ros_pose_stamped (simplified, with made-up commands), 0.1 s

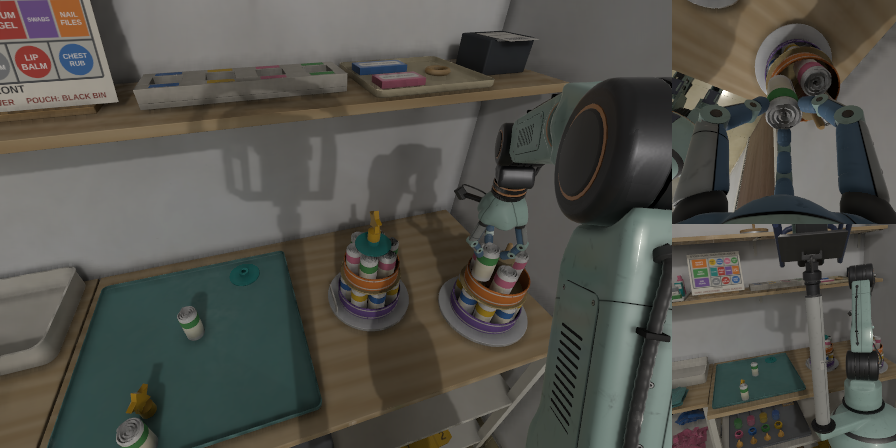R 399 -333 249, -1 -11 -99, -9 -99 11, 39, tips 0 -27 146, 24 13 147, -24 14 146. Base. Camera 51 178 730, 72 -29 -63, -37 -93 0
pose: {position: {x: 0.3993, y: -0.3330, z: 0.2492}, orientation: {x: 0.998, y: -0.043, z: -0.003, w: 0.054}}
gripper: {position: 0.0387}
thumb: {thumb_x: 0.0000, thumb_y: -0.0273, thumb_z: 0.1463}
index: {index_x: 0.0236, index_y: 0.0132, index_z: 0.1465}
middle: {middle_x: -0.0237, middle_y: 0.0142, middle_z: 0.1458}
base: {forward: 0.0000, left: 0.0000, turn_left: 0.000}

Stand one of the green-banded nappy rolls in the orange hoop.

pose: {position: {x: 0.3996, y: -0.3363, z: 0.2477}, orientation: {x: 0.998, y: -0.043, z: 0.000, w: 0.052}}
gripper: {position: 0.0242}
thumb: {thumb_x: 0.0000, thumb_y: -0.0181, thumb_z: 0.1431}
index: {index_x: 0.0105, index_y: 0.0053, index_z: 0.1414}
middle: {middle_x: -0.0127, middle_y: 0.0074, middle_z: 0.1414}
